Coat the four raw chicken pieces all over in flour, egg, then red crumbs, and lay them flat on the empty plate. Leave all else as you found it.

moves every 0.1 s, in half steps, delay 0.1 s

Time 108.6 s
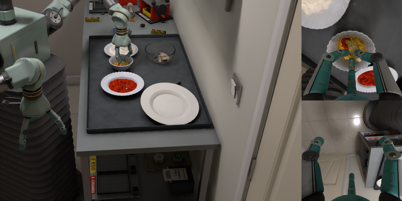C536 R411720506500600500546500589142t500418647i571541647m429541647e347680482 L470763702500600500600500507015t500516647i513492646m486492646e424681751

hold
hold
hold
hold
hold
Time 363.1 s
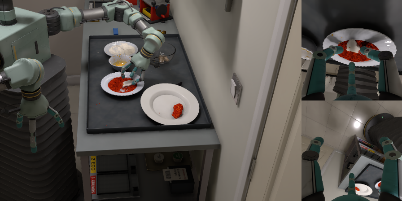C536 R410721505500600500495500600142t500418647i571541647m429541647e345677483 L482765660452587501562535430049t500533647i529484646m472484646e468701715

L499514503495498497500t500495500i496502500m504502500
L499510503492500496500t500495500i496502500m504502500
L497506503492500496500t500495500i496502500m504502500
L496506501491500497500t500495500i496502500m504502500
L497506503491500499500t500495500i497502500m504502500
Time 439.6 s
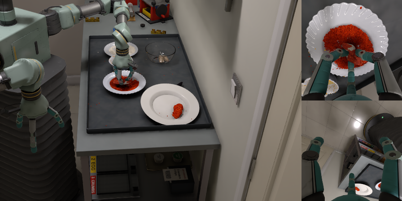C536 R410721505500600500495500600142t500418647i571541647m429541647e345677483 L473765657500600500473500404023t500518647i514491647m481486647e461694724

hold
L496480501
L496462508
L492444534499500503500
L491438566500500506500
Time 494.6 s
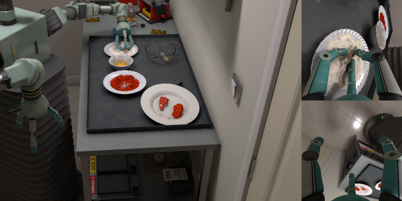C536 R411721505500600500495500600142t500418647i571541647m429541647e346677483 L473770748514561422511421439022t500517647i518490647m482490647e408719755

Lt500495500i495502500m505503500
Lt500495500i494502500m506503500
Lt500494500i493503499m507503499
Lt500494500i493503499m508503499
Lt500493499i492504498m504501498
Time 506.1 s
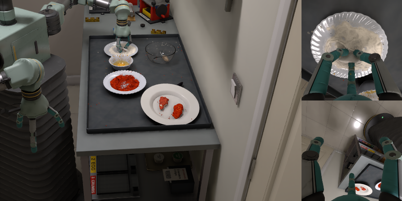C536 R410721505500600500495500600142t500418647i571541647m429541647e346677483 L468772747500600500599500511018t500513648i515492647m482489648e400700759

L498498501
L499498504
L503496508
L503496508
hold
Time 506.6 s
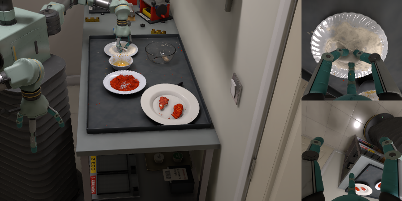C536 R410721505500600500495500600142t500418647i571541647m429541647e346677483 L469772748500600500599500511018t500513648i515492647m483489648e400700759

L494496494
L489496480
L483496470
L483496463
L485498467
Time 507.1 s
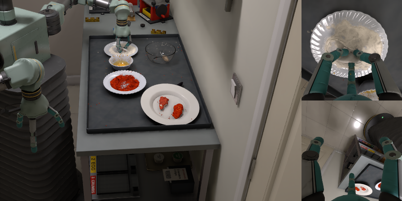C536 R410721505500600500495500600142t500418647i571541647m429541647e346677483 L468771746500600500599500511018t500513648i515492647m483489648e400699759

L487498475e494510500
Le500506500
hold
L497498497
hold
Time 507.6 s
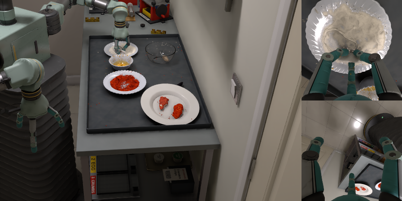C536 R410721505500600500495500600142t500418647i571541647m429541647e346677483 L466772742500600500599500511018t500513647i515492647m483489648e399700759

hold
hold
hold
hold
hold
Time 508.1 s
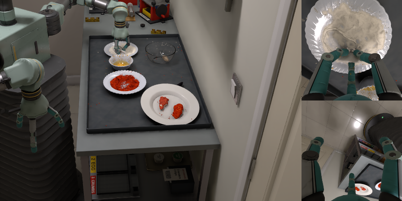C536 R410721505500600500495500600142t500418647i571541647m429541647e346677483 L466771741500600500599500511018t500513647i515492647m483489648e399700759

hold
hold
hold
hold
L500496506
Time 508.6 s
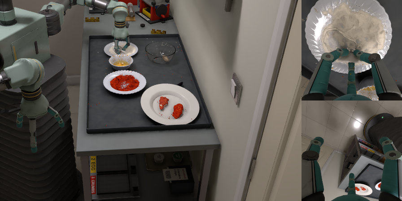C536 R410721505500600500495500600142t500418647i571541647m429541647e346677483 L466771741500600500599500511018t500513647i515492647m483489648e399700759

L503496514
L508496525
L511496534
L513496533
L510496528t500496498
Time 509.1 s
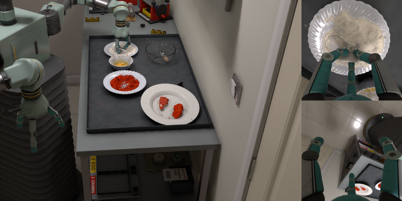C536 R410721505500600500495500600142t500418647i571541647m429541647e346677483 L467771745500600500599500511018t500513647i515492647m483489648e399699759

Lt500501498i499500498m503503498
L501496508t500510499i505497499m497499499
Lt500514499i509494499m493497499
Lt500513500i509494500m493496499
Lt500508500
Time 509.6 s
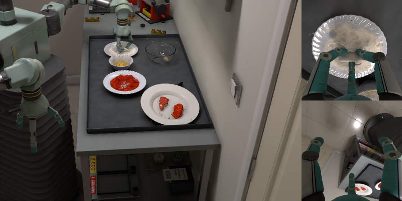C536 R410721505500600500495500600142t500418647i571541647m429541647e346677483 L469771748500600500599500511029t500522646i520489646m479488647e400699759

Lt500503500i503498500
Lm499500500
hold
hold
hold
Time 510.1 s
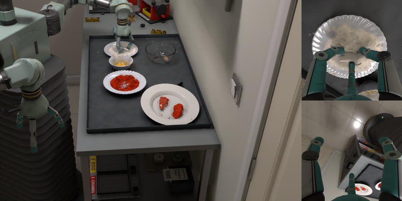C536 R410721505500600500495500600142t500418647i571541647m429541647e346677483 L469771748500600500599500511043t500529646i526485646m474485646e400699759

L497484499500504500500m500499500
L496472499500512500500
L491460497500534500500e490490501
L486456496499560498500
L479460494500586500500
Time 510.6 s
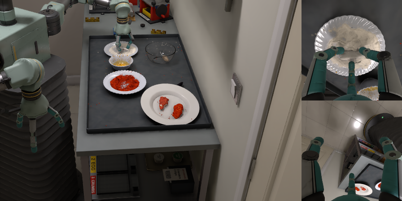C536 R411721505500600500495500600142t500418647i571541647m429541647e346677483 L468768748500600500600500504043t500529646i526485646m475485646e400698759

L477470493500602500500
L475478494500610500500e485474501
L476482491500608500500e481478500
L481484494500592500500
L484488495500570500500
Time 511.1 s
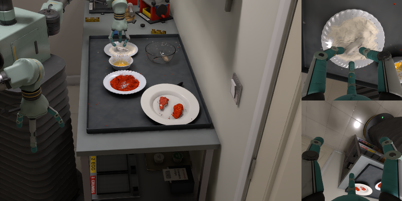C536 R410720505500600500495500600142t500418647i571541647m429541647e346677483 L465762747500600500581500442043t500529646i526485646m475485646e396693759

L491490497500542500500
hold
hold
hold
hold
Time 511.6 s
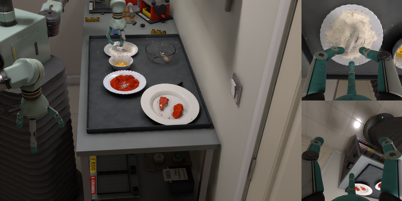C536 R410721505500600500495500600142t500418647i571541647m429541647e346678483 L463761747500600500559500420043t500529646i526485646m475485646e395690759

hold
hold
hold
hold
hold
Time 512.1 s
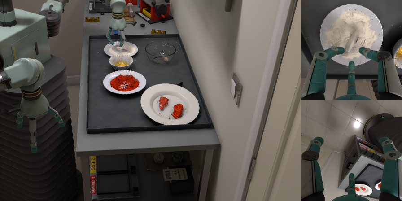C536 R410721505500600500495500600142t500418647i571541647m429541647e346678483 L463761747500600500559500420043t500529646i526485646m475485646e395690759

hold
hold
hold
hold
hold
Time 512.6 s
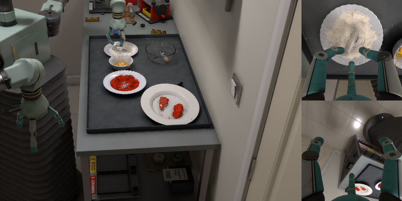C536 R410721505500600500495500600142t500418647i571541647m429541647e346678483 L463761747500600500559500420043t500529646i526485646m475485646e395690759

L500498500504488501500t500499500i499500500m501501500
L502500499512474504500m500501500
L508502497522448509500
L511502496532426514500
L516504497539410516500e590502487
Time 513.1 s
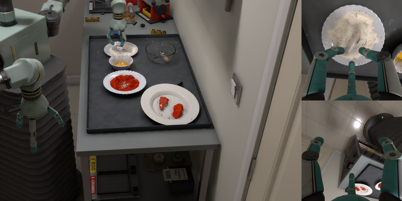C536 R410721505500600500495500600142t500418647i571541647m429541647e346678483 L463762747497600505568505427042t500529646i525485646m475486646e397690759

L516504499544402517500e604512482
L516506499546398518500e606520477
L516504499546398518500
L516506499546398518500
L516506499546398518500
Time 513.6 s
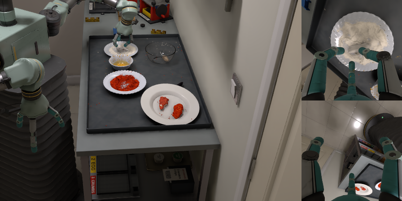C536 R411721505500600500495500600142t500418647i571541647m429541647e346677483 L466763747475594524595529489041t500528646i525485646m475486646e416691755

L516506499544402519500
L515510499542410518500
L511518501532430513500
L506526500522454508500
L500530500512476504500
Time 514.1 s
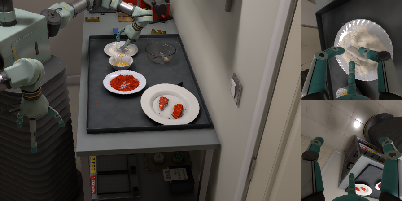C536 R411721505500600500495500600142t500418647i571541647m429541647e345677483 L469765747447581524576532557041t500528646i525485646m475486646e434698748

L497526499t500496500i497502500m503502500
L497518499m504502500
Lt500495500i497503500m504502500
L497504499t500495500i497502500m504502500
L497502499t500495500i496502500m504502500
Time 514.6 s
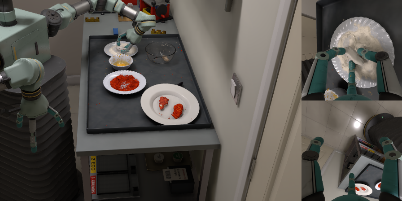C536 R410721505500600500495500600142t500418647i571541647m429541647e345677483 L470770747443579523568531566034t500524646i522487646m478487646e438700746

L497502499t500495500i496502500m504502500
Lt500495500i496502500m504502500
Lt500495500i496502500m504503500
Lt500495500i496503500m504503500
Lt500495500i495503500m505503500
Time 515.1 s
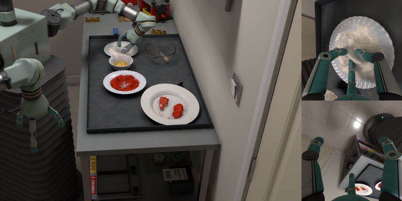C536 R410721505500600500495500600142t500418647i571541647m429541647e345677483 L470770747443579523568531566023t500517647i518489647m482489647e438700745

Lt500494499i495503499m506504499
Lt500493499i494504499m506504499
Lt500497499i494504499m507505499
Lt500499499i494504499m502502498
Lt500497499i497502498m504504498
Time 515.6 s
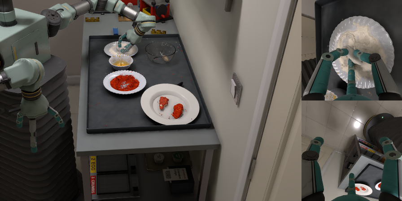C536 R410721505500600500495500600142t500418647i571541647m429541647e345677483 L470770747443579523569531566017t500514648i516491648m485490649e438700745

L496500501t500494498i494503497m506505497
Lm507505497
hold
hold
hold
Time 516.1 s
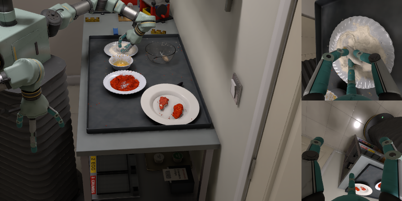C536 R410721505500600500495500600142t500418647i571541647m429541647e345677483 L470771747443579523569531566015t500513647i515492648m486490648e438700745

L497488499
L497476499499500498500
L498454501494502489500
L501436502486504477500
L503434503473508456500e418464544
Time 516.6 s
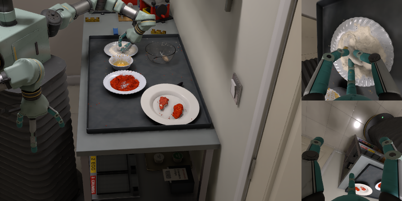C536 R411721505500600500495500600142t500418647i571541647m429541647e345677483 L470768747444580522569530566014t500513647i514492647m486490648e437699746

L507446502461512435500
L509466503450516420500
L511482503444516409500
Re504500501 L513492502441516406500e329552538
L515496499440516404500e332592522
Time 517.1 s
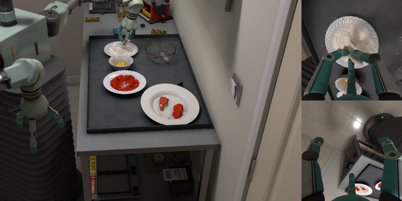C536 R410721505500600500495500600142t500418647i571541647m429541647e345678483 L473759748483599502584513553014t500513647i514492647m486490648e413694756

L515500501440518404500e348622505
L517502501442518403500e371642486
L516504503444516407500e401654470
L514506504448514414500e434652459
L505514509461510433500
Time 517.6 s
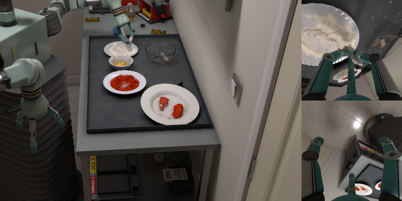C536 R410721505500600500495500600142t500418647i571541647m429541647e346678483 L478759747542582461586476544014t500513647i513492647m486490648e384716758

L494524513475508456500
L481534519492504482500
L473538522508502504500
L468534525527500529500
L468526525544500549500e515410531
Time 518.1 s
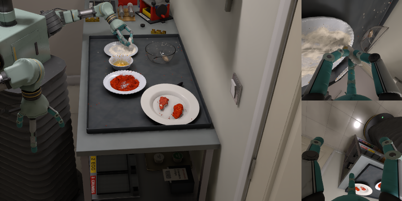C536 R411721505500600500495500600142t500418647i571541647m429541647e346678483 L478764749560559446579460545014t500513647i513492647m486490648e378732752

L470518525550500555500e526396533
L472514522545500552500e532406527
L477510518531500536500
L480506515
L485498513t500500499i502499500m501503499
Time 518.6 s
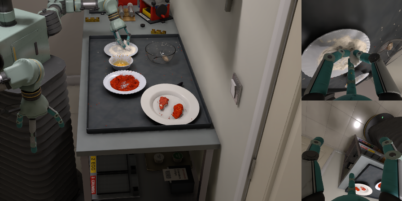C536 R410721505500600500495500600142t500418647i571541647m429541647e346678483 L471769754537587467590475536011t500513647i511494646m487490647e381715757

L487490511t500508499i507496500m495499499
Lt500512499i511494500m491497499
Lt500511499m491497499
hold
L497496499t500502500m497499500
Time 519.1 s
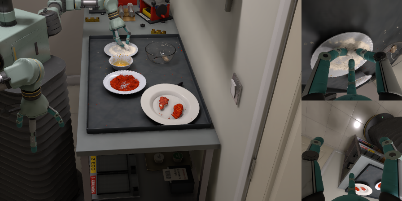C536 R410721505500600500495500600142t500418647i571541647m429541647e346678483 L469768757534589470591477535030t500524646i520489646m480488646e381713758

hold
hold
hold
hold
L493492504
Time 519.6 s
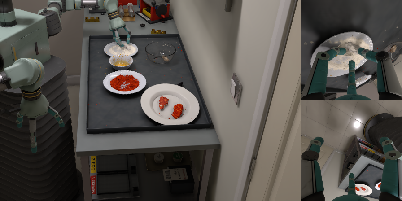C536 R410721505500600500495500600142t500418647i571541647m429541647e346678483 L469768756534589470591477535035t500526646i522488646m477487646e381713758

L487482506503500501500t500504500i504497500m497498500
L487464504507500508500
L491448492516500518500m497498500
L510446467531500536500e567418511
Re502502499 L527456442544500551500e612406507
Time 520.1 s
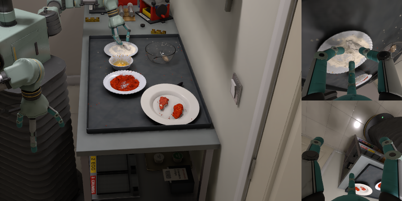C536 R410721506500600500495500600142t500418647i571541647m429541647e346678483 L468764757531591472592479534042t500529646i526485646m475486646e381709758

L533474436547500552500e633422500
L528488444539500542500e616444493
L516496465523500526500
hold
hold
